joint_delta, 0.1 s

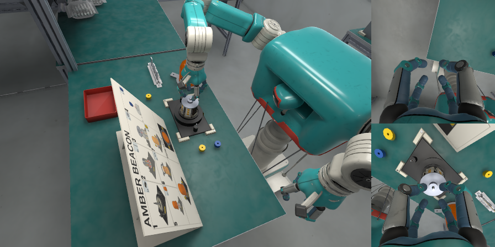R joints 104 57 -73 102 -73 94 -13, 463 -167 890, 0 -1 -100, -15 -99 1, 36, tips 0 -25 123, 25 0 123, 0 25 123, -25 0 123. L joints 94 80 -56 117 -68 103 27, 400 289 931, -1 1 -100, 81 -58 -1, 36, tips 0 25 123, 25 0 123, 0 -25 123, -25 0 123. Torso joints 255. Camera 733 271 1398, -30 -51 -81, -90 42 7

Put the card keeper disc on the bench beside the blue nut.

R495499498502495495501500i500500500m500500500r501500500 L500500500500500500500499i500500500m500500500r500500500
